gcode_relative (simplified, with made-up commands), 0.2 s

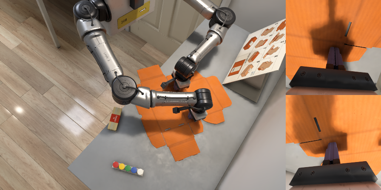R 629 -86 875, 0 0 -100, -93 36 0, 0. L 470 -25 876, 0 0 -100, -93 36 0, 0. Base. Camera 758 -595 1893, -32 35 -88, 66 75 6

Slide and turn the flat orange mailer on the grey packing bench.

T1 G91 G1 X0.4 Y-2.3 Z-3.3 A0.4 B-0.2 C-0.5 S0.0
T2 G91 G1 X0.9 Y-1.4 Z-4.2 A0.0 B0.0 C-0.5 S5.0
M100 (base) -0.4 0.0 0.0
